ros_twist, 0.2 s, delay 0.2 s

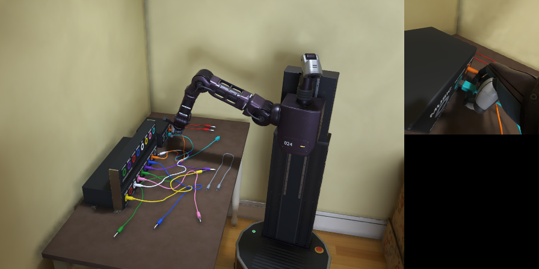R -12 -673 32, 8 -38 -92, -98 -20 0, 5, tips 14 26 91, 15 50 92, 5 38 53, -9 36 47, -18 35 43. Base. Camera 1624 171 1054, -81 -33 -48, -38 92 1

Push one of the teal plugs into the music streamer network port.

twist: {linear: {x: 0.002, y: -0.003, z: -0.002}, angular: {x: -0.05, y: -0.01, z: 0.00}}
gripper: {position: 0.000}
thumb: {thumb_x: 0.000, thumb_y: 0.000, thumb_z: 0.000}
index: {index_x: 0.000, index_y: 0.000, index_z: 0.000}
middle: {middle_x: 0.000, middle_y: 0.000, middle_z: 0.000}
ring: {ring_x: 0.000, ring_y: 0.000, ring_z: 0.000}
little: {little_x: 0.000, little_y: 0.000, little_z: 0.000}
cmd_vel: {linear: {x: 0.000, y: 0.000}, angular: {z: 0.00}}
